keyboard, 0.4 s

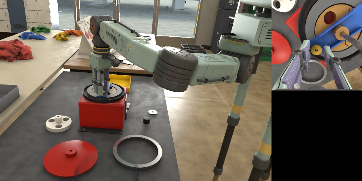R -113 377 820, 0 100 0, 64 0 77, 29. Base. Camera 554, 2 42 91, 100 -6 0

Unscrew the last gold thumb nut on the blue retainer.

> f1 e40 x14
